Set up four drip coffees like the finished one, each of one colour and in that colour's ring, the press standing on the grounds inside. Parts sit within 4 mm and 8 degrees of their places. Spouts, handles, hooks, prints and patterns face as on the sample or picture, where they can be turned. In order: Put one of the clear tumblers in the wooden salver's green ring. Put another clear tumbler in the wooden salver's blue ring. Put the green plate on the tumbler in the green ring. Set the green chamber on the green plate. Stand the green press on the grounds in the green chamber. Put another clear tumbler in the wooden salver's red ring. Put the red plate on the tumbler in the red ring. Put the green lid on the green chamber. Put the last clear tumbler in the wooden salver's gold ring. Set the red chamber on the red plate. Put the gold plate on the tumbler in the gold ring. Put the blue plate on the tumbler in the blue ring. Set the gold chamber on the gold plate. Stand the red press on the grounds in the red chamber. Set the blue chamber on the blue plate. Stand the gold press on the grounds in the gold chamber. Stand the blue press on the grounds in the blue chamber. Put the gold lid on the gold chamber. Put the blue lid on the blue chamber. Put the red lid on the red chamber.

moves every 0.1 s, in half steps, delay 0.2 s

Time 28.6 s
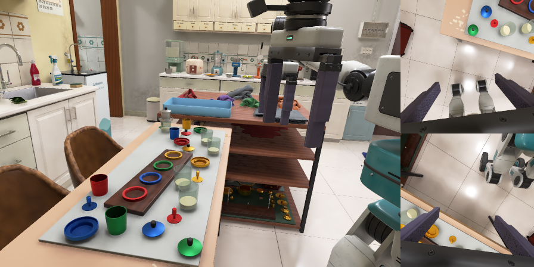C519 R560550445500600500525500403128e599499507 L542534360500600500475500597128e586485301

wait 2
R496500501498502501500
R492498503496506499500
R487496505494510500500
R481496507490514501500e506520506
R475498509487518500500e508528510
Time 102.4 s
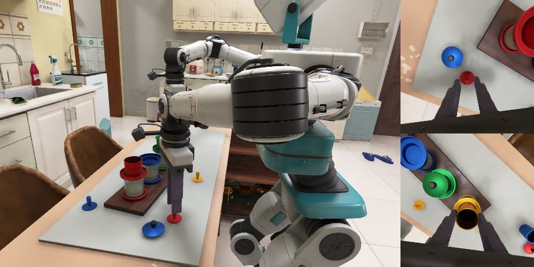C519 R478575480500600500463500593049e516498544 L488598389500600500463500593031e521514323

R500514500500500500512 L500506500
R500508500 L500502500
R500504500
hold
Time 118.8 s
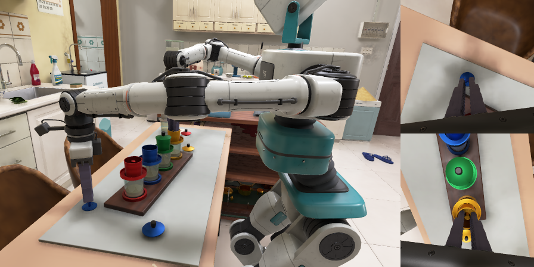C519 R478577480500600500416500555014e515500544 L428600398500600500463500593010e495521366

R500488500 L500480500
R500484500 L500458500
R500482500 L500442500
R501478502 L501422504
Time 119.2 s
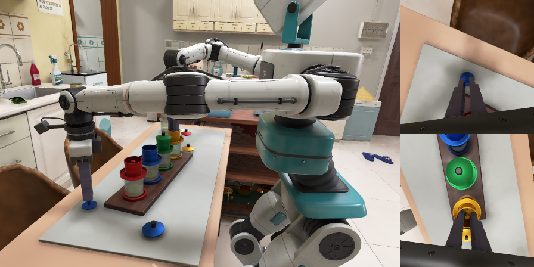C519 R478575480500600500416500555014e515500544 L428597398500600500463500593010e495518366

R502476506 L506412506
R508478516 L515410514
R514484529500500500519e524486526 L525418523
R522496545e532494537 L538430536
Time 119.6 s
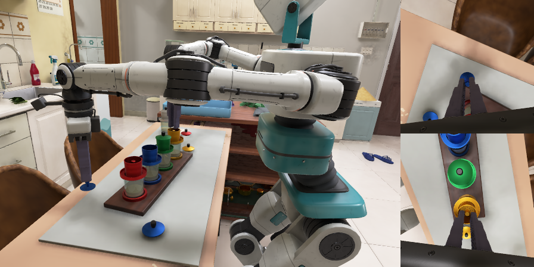C519 R478570481500600500416500555014e517498546 L429580399500600500463500593010e496509365

R529510558 L549440544
R534524567 L560452555
R535534568 L567464564e508468497
R531546563 L572476568
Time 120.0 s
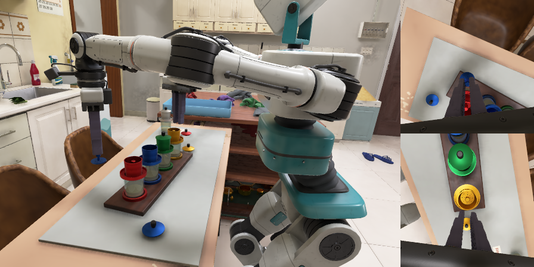C519 R484571491500600500416500555027e525499556 L438565407499600500463500593010e498502362

R525554555 L573484570
R521564541 L570492567
R514568529 L564500562
R508562516 L551512550
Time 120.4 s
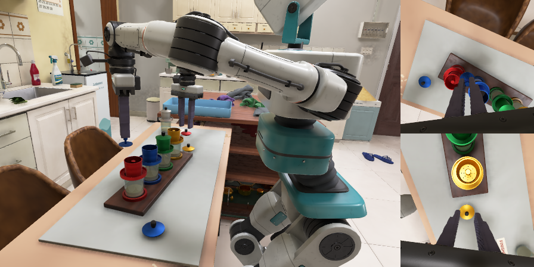C519 R490581504500600500416500555033e534506566 L453560422499600499463500593010e499497363

R503550509 L537522534
R501536504 L521526518
R500522500 L510522509
L503512503
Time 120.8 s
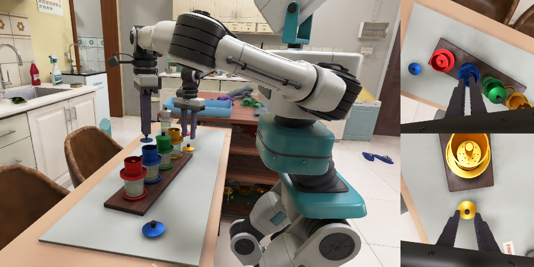C519 R492594508500600500416500555033e535511567 L463563432500600499463500593010e498498366

R500502500
hold
hold
R500510500 L498510501
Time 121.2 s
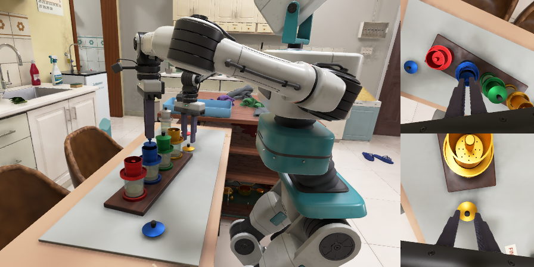C519 R492596507500600500416500555033e534511567 L464565432500600500463500593010e498498366

R501520502e497498497 L498522501
R501524502e497502499 L498532501
R498520501500500500476 L499534498
R500514500 L500532500
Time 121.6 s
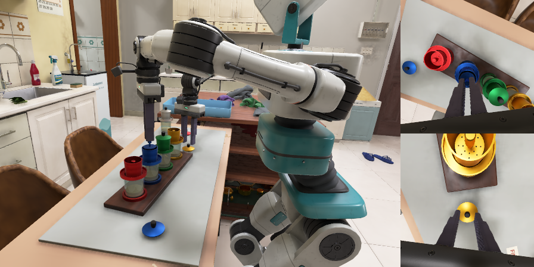C519 R492599508500600500416500555033e534511566 L464569433500600500463500593010e498500366

L500532500
L500524500
R500500500 L500516500500500500510
L500508500500500500504
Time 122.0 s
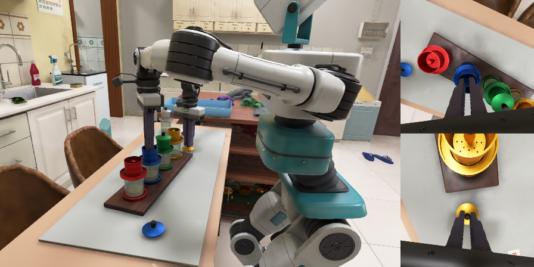C519 R492601508500600500416500555013e534512566 L464576432500600500463500593010e497503365

R500500500500500500496
hold
hold
hold
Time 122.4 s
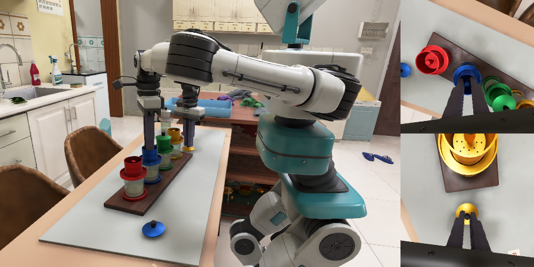C519 R492601508500600500416500555012e534512566 L464577432500600500463500593014e497504365

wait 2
R500494500 L500492500
R500486500 L500486500
R500472500 L500480500e504486499
R500460500 L501478497e504484499
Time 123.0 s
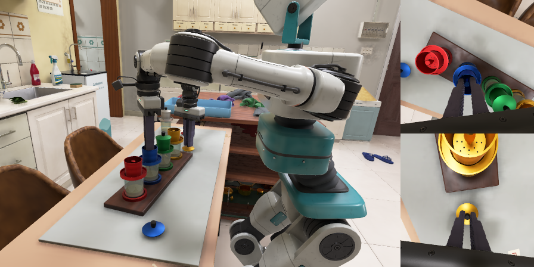C519 R492600508500600500416500555012e534512566 L464576432500600500463500593014e497503365

R500444500 L502474489e507484489
R497430499 L505472477
R496422495 L509476454
R494418489 L514482431502500499519
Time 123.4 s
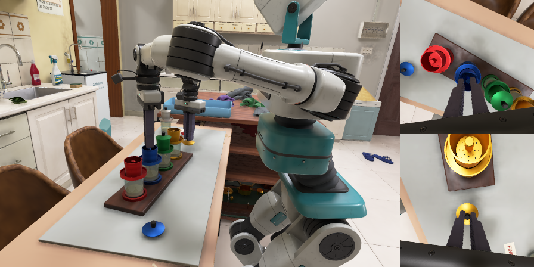C519 R492590508500600500416500555012e536508567 L464571431500600500463500593014e498500363

R491422480 L518492413
R488430470e481462477 L521500402
R483444464 L521506397
R478454455 L524510398
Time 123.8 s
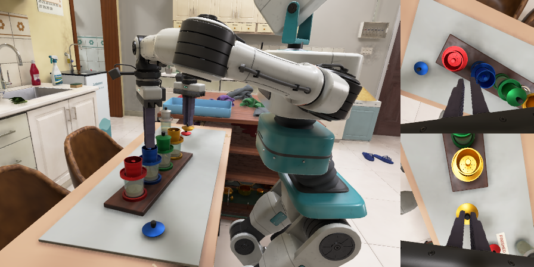C519 R490573505500600500416500555012e534501564 L467568415500600501463499593018e505500346

R472468444 L523520401e553512426
R467478437 L520528406
R467488435 L517540416
R469496437 L515552427
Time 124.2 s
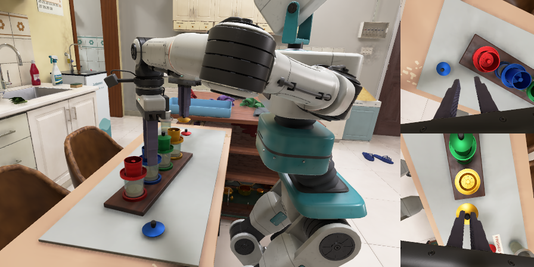C519 R485564494500600500416500555012e525495554 L472571393500600501463499593033e517503329

R474506450 L512562445
R481512464 L511568458
R489514481 L506570475
R495514491 L502564489
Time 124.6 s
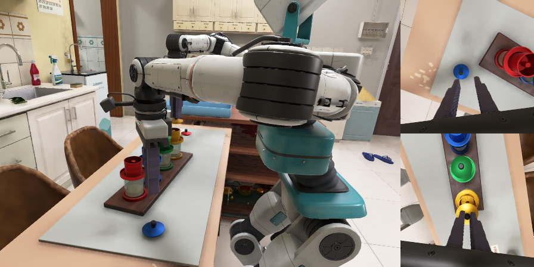C519 R479563482500600500416500555012e517495545 L475583379500600501463499593033e525510321

R499510498 L501546496
L501528497
L500512500
hold
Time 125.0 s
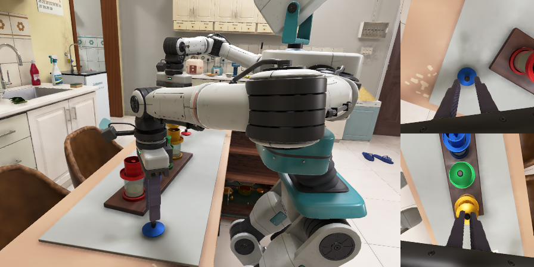C519 R478566480500600500416500555012e517495544 L476595376500600500463500593033e525514320

hold
hold
R500506500 L500510500
R500514500 L500522500e495502504
R500518500 L500526500e495500504
